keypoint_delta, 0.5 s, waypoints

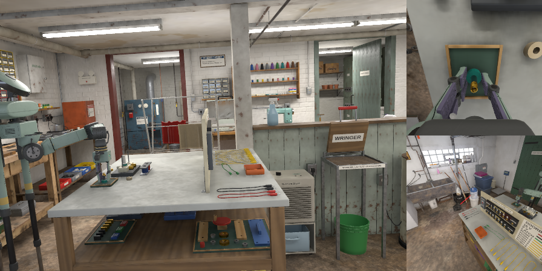R -560 423 1665, 0 100 0, 100 0 -3, 30. Base. Camera 1316, -1 13 99, 100 6 0

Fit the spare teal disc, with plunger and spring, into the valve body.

R502406506505501501496501501
